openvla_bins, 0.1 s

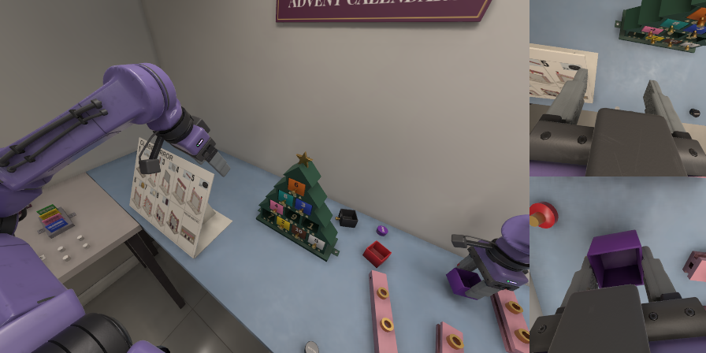R 555 286 523, 0 78 62, -29 60 -75, 55. L -129 -32 470, 28 46 84, 80 37 -47, 72. Base. Camera 1468, 0 -78 -62

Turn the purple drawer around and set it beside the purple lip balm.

130 124 124 128 118 120 142 128 128 128 128 128 128 196 128 128 128
